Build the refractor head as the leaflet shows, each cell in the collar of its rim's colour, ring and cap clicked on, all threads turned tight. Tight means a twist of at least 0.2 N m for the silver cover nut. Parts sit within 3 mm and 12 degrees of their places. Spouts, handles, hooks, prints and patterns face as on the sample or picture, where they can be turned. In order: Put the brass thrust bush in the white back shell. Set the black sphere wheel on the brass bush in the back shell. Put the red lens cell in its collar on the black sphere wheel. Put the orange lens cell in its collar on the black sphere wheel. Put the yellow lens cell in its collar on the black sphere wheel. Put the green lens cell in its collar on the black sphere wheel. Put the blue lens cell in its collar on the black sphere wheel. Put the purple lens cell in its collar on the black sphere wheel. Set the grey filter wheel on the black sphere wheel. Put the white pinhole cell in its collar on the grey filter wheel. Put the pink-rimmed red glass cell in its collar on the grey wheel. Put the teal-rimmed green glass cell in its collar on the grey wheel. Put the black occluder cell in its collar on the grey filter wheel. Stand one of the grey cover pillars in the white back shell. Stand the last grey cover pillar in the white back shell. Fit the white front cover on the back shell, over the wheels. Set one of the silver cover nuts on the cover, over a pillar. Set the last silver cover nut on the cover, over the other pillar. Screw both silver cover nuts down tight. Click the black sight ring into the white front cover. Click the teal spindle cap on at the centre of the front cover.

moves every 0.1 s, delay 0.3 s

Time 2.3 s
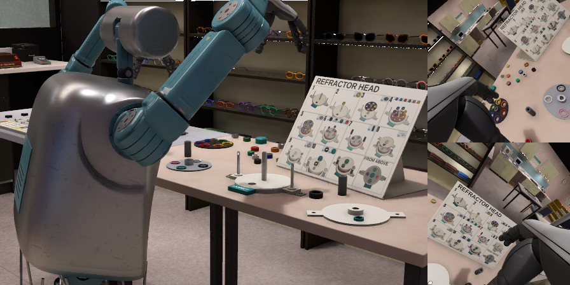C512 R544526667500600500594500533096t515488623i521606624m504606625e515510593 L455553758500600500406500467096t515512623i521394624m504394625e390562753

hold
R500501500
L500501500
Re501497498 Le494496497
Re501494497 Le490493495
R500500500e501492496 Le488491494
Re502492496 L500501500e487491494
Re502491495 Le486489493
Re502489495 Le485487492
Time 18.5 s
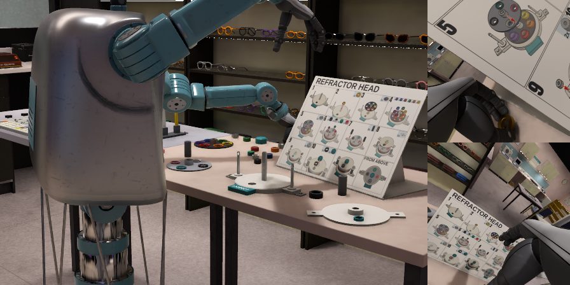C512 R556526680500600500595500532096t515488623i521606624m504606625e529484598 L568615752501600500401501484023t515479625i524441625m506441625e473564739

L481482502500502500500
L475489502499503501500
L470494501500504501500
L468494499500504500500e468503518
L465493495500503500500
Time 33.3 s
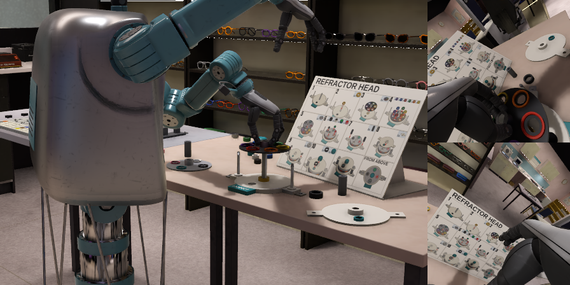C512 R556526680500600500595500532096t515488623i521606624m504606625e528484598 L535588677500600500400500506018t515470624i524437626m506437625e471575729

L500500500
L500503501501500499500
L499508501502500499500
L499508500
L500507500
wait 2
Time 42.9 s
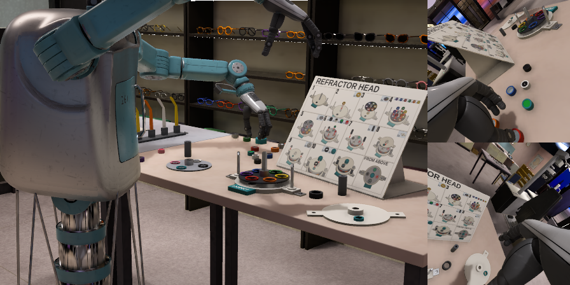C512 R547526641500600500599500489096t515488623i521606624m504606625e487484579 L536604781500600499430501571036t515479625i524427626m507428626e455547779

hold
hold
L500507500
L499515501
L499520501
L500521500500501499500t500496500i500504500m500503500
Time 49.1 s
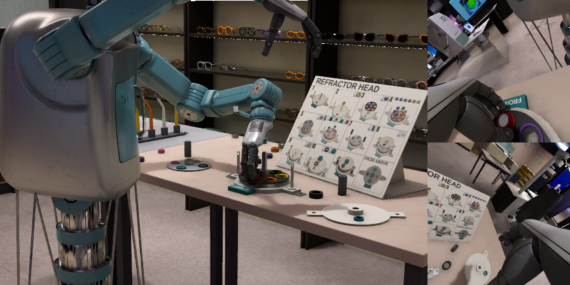C512 R547526641500600500599500489096t515488623i521606624m504606625e487484579 L526607669500600500527500596034t514478624i524429626m506429626e487572740

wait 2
L500489500
L500477500
L501465500
L500460502
L497464508500497500500
L494475517500494501500
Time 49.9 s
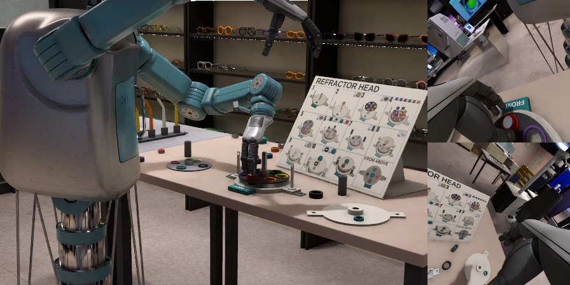C512 R547526641500600500599500489096t515488623i521606624m504606625e487484579 L527601669500600500527500596035t515479624i524428626m506428626e489569740

L491489531500489501500
L490499542500485500500
L489504550500483500500
L490505554500482501500
L493505556500482500500
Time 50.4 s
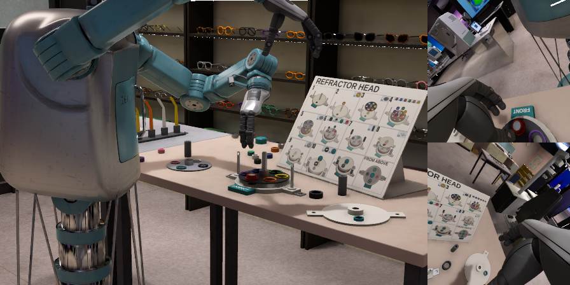C512 R547526641500600500599500489096t515488623i521606624m504606625e487484579 L524587676500600500518500598035t515479624i524428626m506428626e488565748

L497506556500482500500
L500507556500482500500e459467535
L503508556500481500500
L507509556500481500500
L510510555500482500500
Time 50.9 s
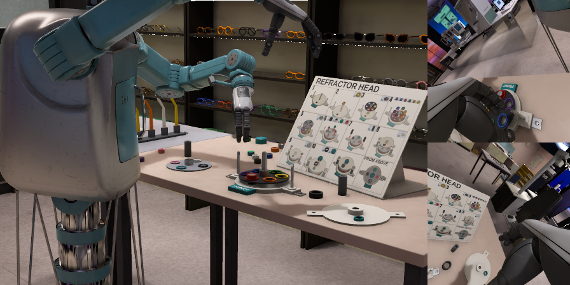C512 R547526641500600500599500489096t515488623i521606624m504606625e487484579 L520590705500600500485500599035t515479624i524428626m506428626e465557771

L513510554501482500500
L516510553501482500500
L520511552500481500500
L523511551500481500500
L526511549501481500500
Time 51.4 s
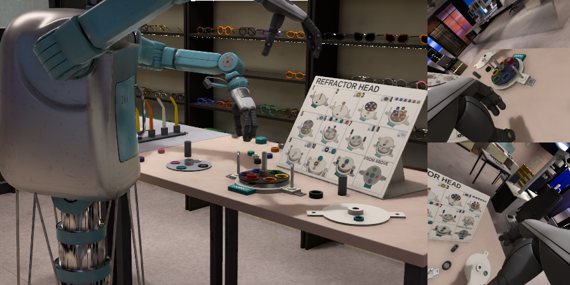C512 R547526641500600500599500489096t515488623i521606624m504606625e487484579 L525594734500600500453501588035t515479624i524428626m506428626e450538783

L529510548501482500500
L531510546500482500500
L532511542500482500500
L530510535501484500500
L526508527501487500500
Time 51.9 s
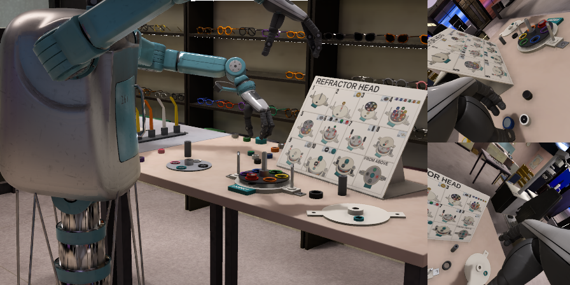C512 R547526641500600500599500489096t515488623i521606624m504606625e487484579 L538600761501600500426501567035t515479624i524428626m506428626e451542782

L519505518501492500500
L512503510501495500500
L506501504
hold
hold
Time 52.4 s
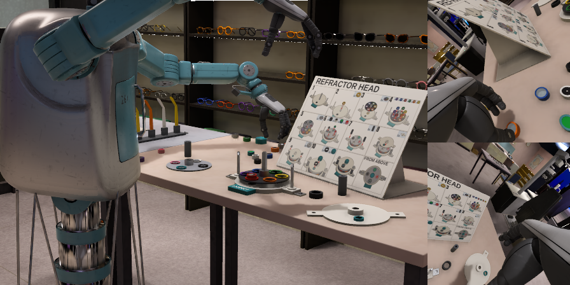C512 R547526641500600500599500489096t515488623i521606624m504606625e487484579 L552604779501600499411501545035t515479624i524428626m506428626e464552775

L499507500
L499515502501500501500
L499521501
L500521500t500496500i500504500m500504500
L500516500t500494500i500506500m500506500
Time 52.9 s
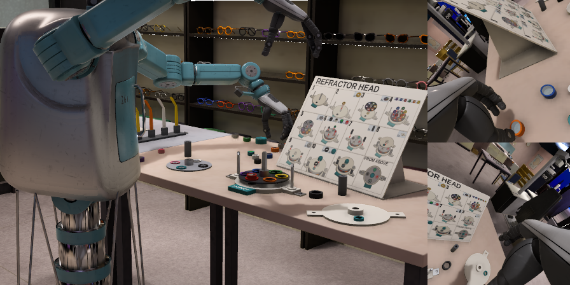C512 R547526641500600500599500489096t515488623i521606624m504606625e487484579 L553607780500600500410500544035t515479624i524428626m506428626e465553774

L500510500t500494500i500506500m500506500
L500505500t500495500i500506500m500506500
Lt500495500i500506500m500506500
Lt500501500i500504500m500506500
Lt500497499i499502499m500502499
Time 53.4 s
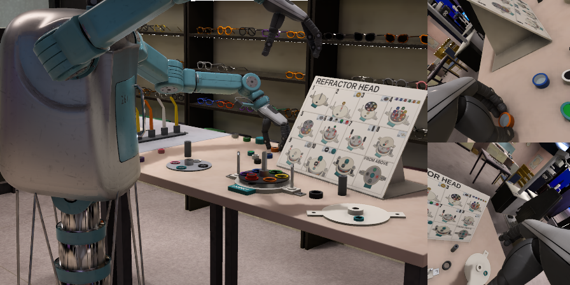C512 R547526641500600500599500489096t515488623i521606624m504606625e487484579 L553615780500600500410499544024t515473624i524434626m506434626e466556771

Lt501492498i499503499m500502498
Lt501486496i499504498m500503497
Lt501488497
Lt501488497i499506498m500505498
L500498500
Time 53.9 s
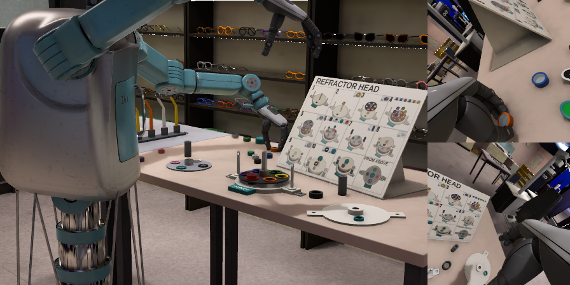C512 R547526641500600500599500489096t515488623i521606624m504606625e487484579 L553615780500600501410499544021t515473624i524437626m506437626e466556772

L500490500
L499480499
L494475494500502500500
L488476486499504500500
L481482474499506500500
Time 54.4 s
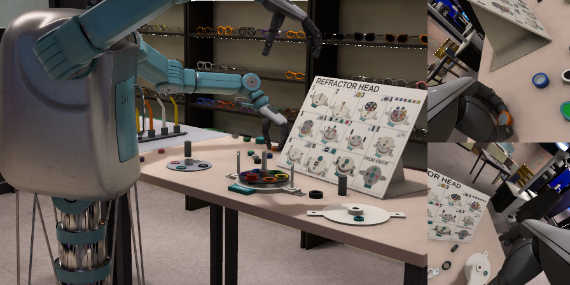C512 R547526641500600500599500489096t515488623i521606624m504606625e487484579 L553612781500600501410499544020t515471624i524436625m506437625e465554773

L476487463500508500500e473479516
L475490455500509500500e477474515
L478490450499508500500e485474511
L482490447499507500500
L486489447499506500500
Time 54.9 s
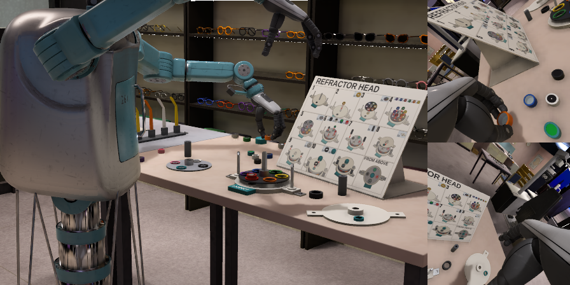C512 R547526641500600500599500489096t515488623i521606624m504606625e487484579 L544602768500600501415499553020t515471624i524436625m506437625e453544781

L489490447499506500500
L492490446499505500500
L495490446499504500500
L497489446499504500500
L499489445499504500500
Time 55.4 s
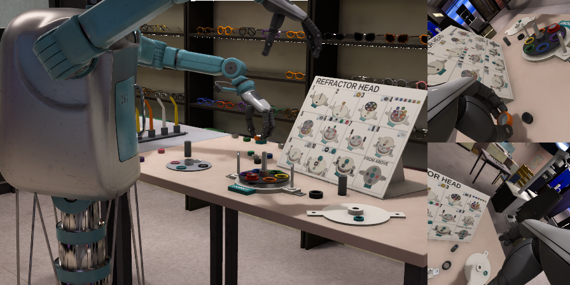C512 R547526641500600500599500489096t515488623i521606624m504606625e487484579 L535597740500600501422500562020t515471624i524436625m506437625e452541782

L500490445499504500500
L502490446499503500500
L503490446500503500500
L505490445
L506491446500502500500
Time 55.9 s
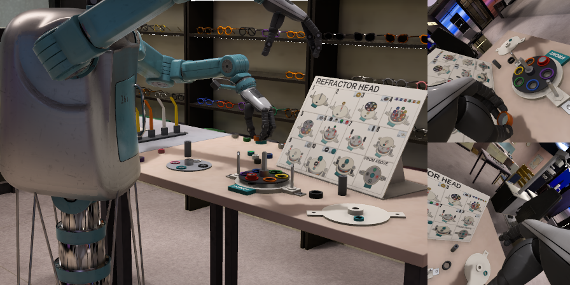C512 R547526641500600500599500489096t515488623i521606624m504606625e487484579 L534591711500600500426500568020t515471624i524436625m506437625e465556772

L506493446499502500500
L506496447499502500500
L505500452500502500500
L504505460
L503516472
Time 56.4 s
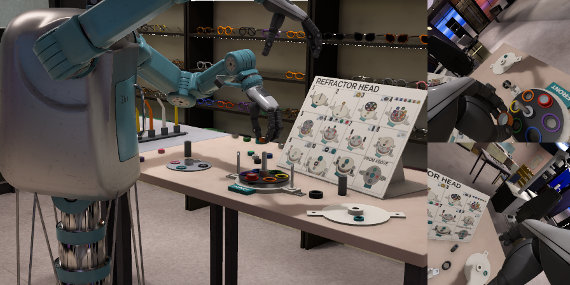C512 R547526641500600500599500489096t515488623i521606624m504606625e487484579 L537587682500600500429500570020t515471624i524436625m506437625e483566752

L501528484499501500500
L500534493
L500533498
L499526500500500499500
L499517500
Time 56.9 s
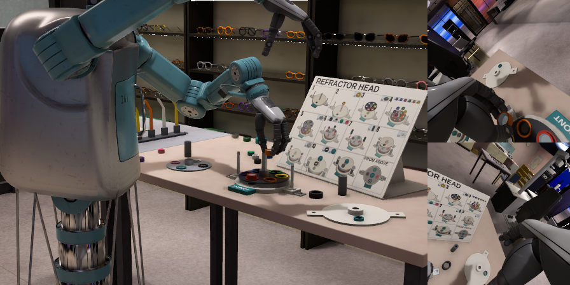C512 R547526641500600500599500489096t515488623i521606624m504606625e487484579 L538595666500600500430500572020t515471624i524436625m506437625e485572741

L500508500
hold
hold
hold
L500504500
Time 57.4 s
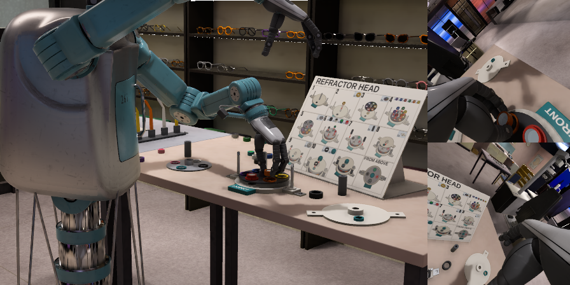C512 R547526641500600500599500489096t515488623i521606624m504606625e487484579 L538605665501600500430501572020t515471624i524436625m506437625e482575741

L501508500501500501500t500492498i499505499m500504499
L501507500t500497500i500502500m500501500
L501502500500500500500t500501500i500499500m500499500
Lt500501500i500499500m500499500
Lt500502500i500498500m500498500
Lt500502500i500497500m500497500
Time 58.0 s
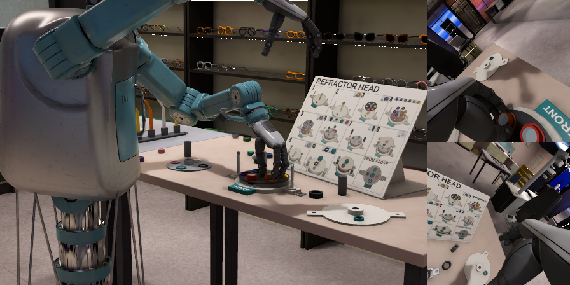C512 R547526641500600500599500489096t515488623i521606624m504606625e487484579 L538607665500600500431499572021t515472624i524436626m506436626e482575741

Lt500505500i500494500m500493500
Li500494500
hold
hold
hold
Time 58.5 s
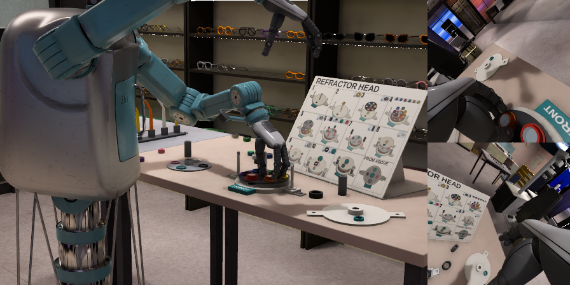C512 R547526641500600500599500489096t515488623i521606624m504606625e487484579 L539607665500600500430500572030t515476624i524431626m506431626e482575741

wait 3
L500489500
L500477500
L500465500
L499460502500499500500
L499464510500497500500
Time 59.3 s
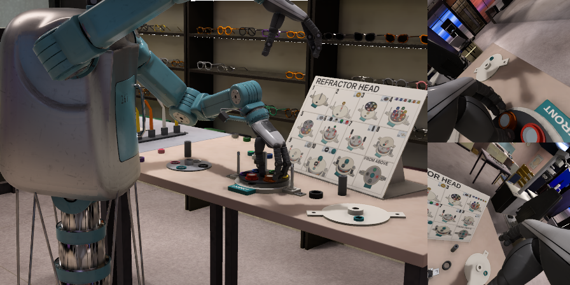C512 R547526641500600500599500489096t515488623i521606624m504606625e487484579 L538605665500600500431500572035t515478624i524428626m506428626e483575741

L498475521500494501500
L497487536500490500500
L495497548500487500500
L495502554500485500500
L495505555500485501500
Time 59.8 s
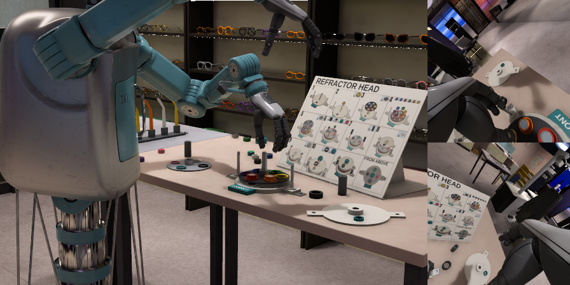C512 R547526641500600500599500489096t515488623i521606624m504606625e487484579 L538587672500600500426500567035t515478624i524428626m506428626e485568747

L495507556500486501500
L495508556501487500500
L495509556501488500500
L496509555500489500500
L497509556500489500500
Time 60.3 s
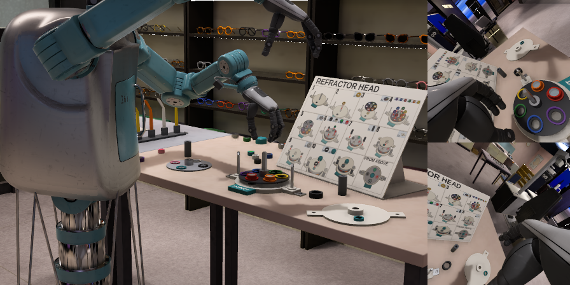C512 R547526641500600500599500489096t515488623i521606624m504606625e487484579 L535589701500600499411500545035t515478624i524428626m506428626e468562767

L498509556500489500500
L501509556500490500500
L505508555501491500500
L513508553501491500500
L521508551500491500500
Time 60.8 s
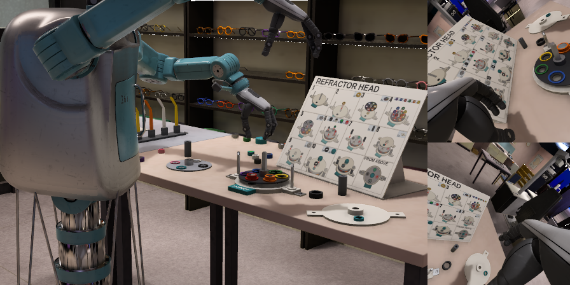C512 R547526641500600500599500489096t515488623i521606624m504606625e487484579 L534594731500600499403500526035t515478624i524428626m506428626e451542782

L531509547500491500500
L538509540501491500500
L544510532501492500500
L547510529501493500500
L549509526501493500500
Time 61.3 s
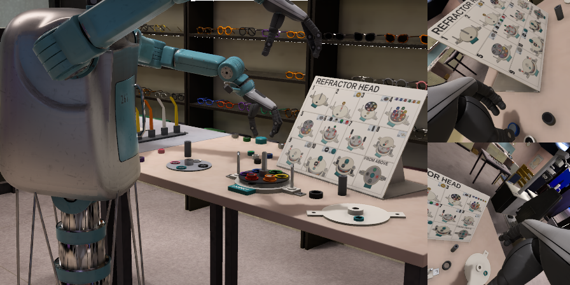C512 R547526641500600500599500489096t515488623i521606624m504606625e487484579 L545598758500600499400500510035t515478624i524428626m506428626e453545780

L548508524501493500500
L542507521501495500500
L535506517501496499500
L525504511501497499500
L516502506
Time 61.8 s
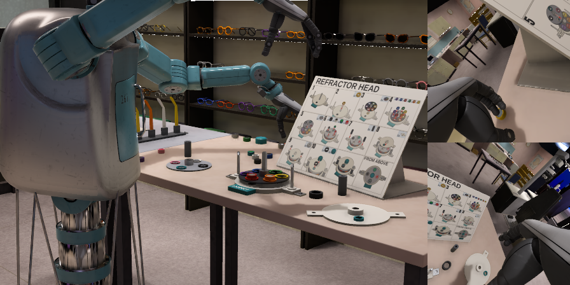C512 R547526641500600500599500489096t515488623i521606624m504606625e487484579 L567602772500600499400500497035t515478624i524428626m506428626e472556768

L508501502
L503500500501500500500
hold
hold
L500508499
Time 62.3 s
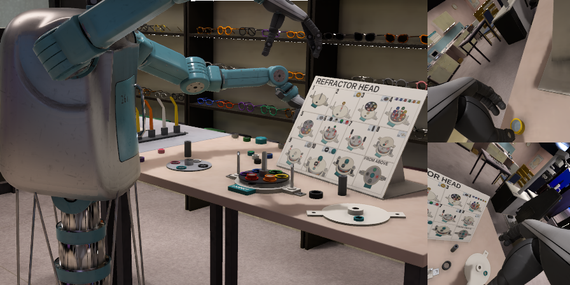C512 R547526641500600500599500489096t515488623i521606624m504606625e487484579 L579605777500600500400500493035t515478624i524428626m506428626e486553758

L499516498
L499521498
L499520499t501496500i500504500m500504500
L500516500t501494500i500506500m500506500
L500510500i500507500
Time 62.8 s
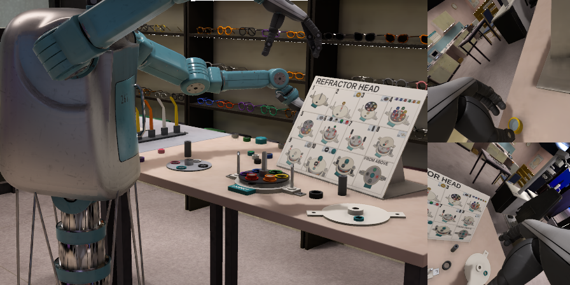C512 R547526641500600500599500489096t515488623i521606624m504606625e487484579 L579609777500600500400500493035t515478624i524428626m506428626e486555757

L501505500t500495500i500507500m500506500
Lt500496500i500507500m500506500
L500500500t500501500i500502499m500506499
Lt500498499i499503499m500501499
Lt501493498i499504498m500502498
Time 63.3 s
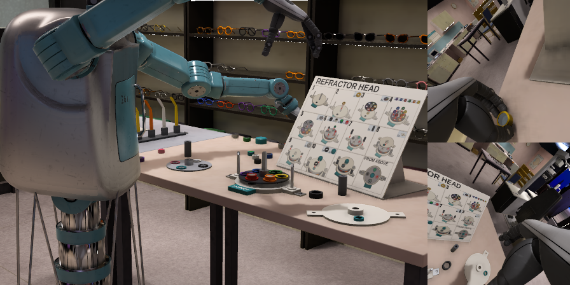C512 R547526641500600500599500489096t515488623i521606624m504606625e487484579 L579615777500600500400500493022t515473625i524435626m506435626e488556755

Lt501488497i499505499m500502498
Lm500503499
hold
L500498500m500504499
L500489500i499506498
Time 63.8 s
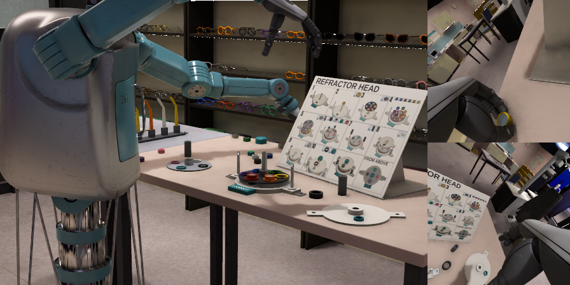C512 R547526641500600500599500489096t515488623i521606624m504606625e487484579 L579615777500600500400500493020t515472624i524437626m506437625e487556755

L499479499m500505498
L492474495500498500500
L482476490500497500500
L469483482500497500500t501490498
L459489475500496500500
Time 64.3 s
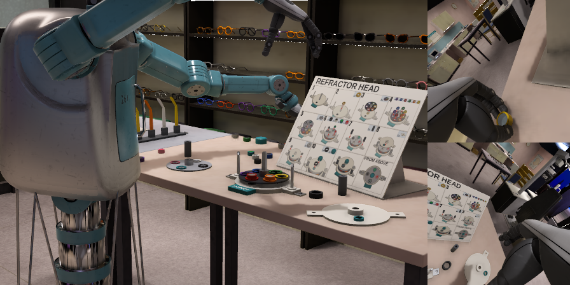C512 R547526641500600500599500489096t515488623i521606624m504606625e487484579 L578609776500600500400500493020t515472624i524437626m506437625e484556759

L453491470499496500500
L452491469499496500500e457483528
L453491467499497500500
L455491464499497501500
L459491460
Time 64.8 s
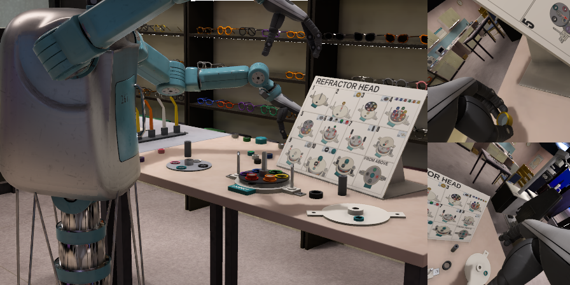C512 R547526641500600500599500489096t515488623i521606624m504606625e487484579 L559601765501600501401501486020t515472624i524437625m507437625e461554775

L464491456499498501500
L474491452
L484491448500498500500
L495492445500498500500
L503492443500498501500
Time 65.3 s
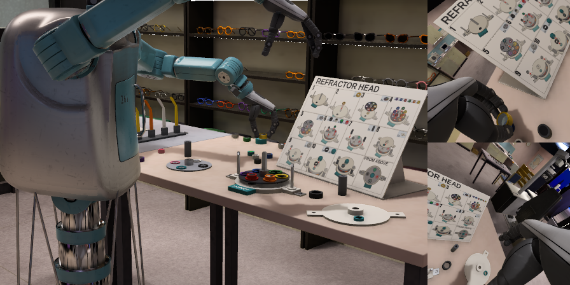C512 R547526641500600500599500489096t515488623i521606624m504606625e487484579 L537596744501600501402501481020t515472624i524437625m507437625e452548780

L509491443
L511490444
L513490445500499500500
L514491445
L515492445
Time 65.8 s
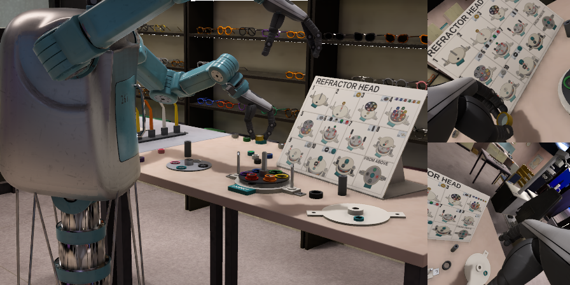C512 R547526641500600500599500489096t515488623i521606624m504606625e487484579 L537592715500600501402500478020t515472624i524437625m507437625e471567761

L514493446499499500500
L513496450e528499456
L512502456
L509513469
L505525481
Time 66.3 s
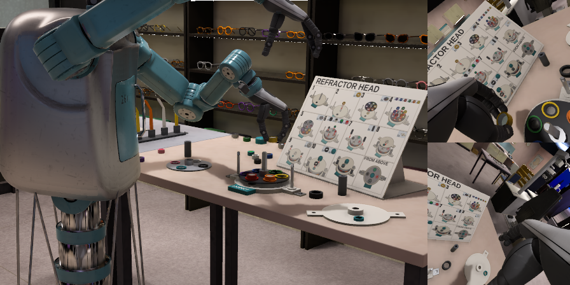C512 R547526641500600500599500489096t515488623i521606624m504606625e487484579 L544587685500600500403500476020t515472624i524437625m507437625e489572735

L502533492
L500535498
L500527500
L499518500
hold
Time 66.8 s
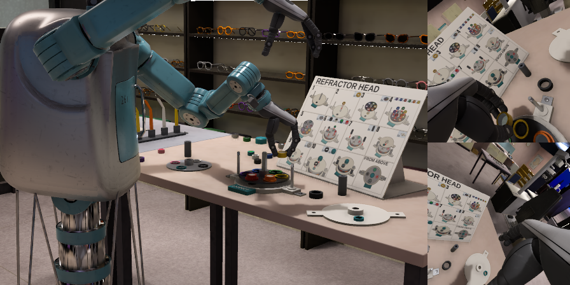C512 R547526641500600500599500489096t515488623i521606624m504606625e487484579 L547598673500600500403500476020t515472624i524437625m507437625e488576728

L500502500
hold
hold
L501505501
L501510501501499500500t501492498i499504499m500503499
L501508501t500497500i500501500m500501500
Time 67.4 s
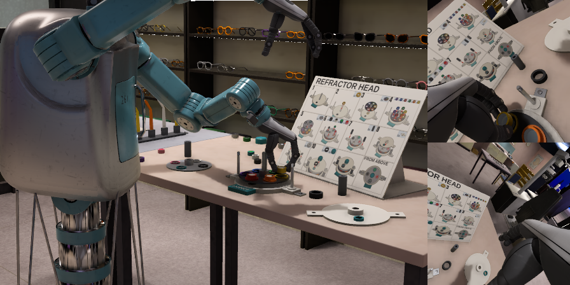C512 R547526641500600500599500489096t515488623i521606624m504606625e487484579 L547605673500600500403500476020t515472624i524437625m507437625e487577728

L501502500500500500500t500501500i500499500m500499500
Lt500501500i500499500m500499500
L500500500t500502500i500498500m500498500
Lt500502500i500497500m500497500
Lt500505500i500493500m500494500
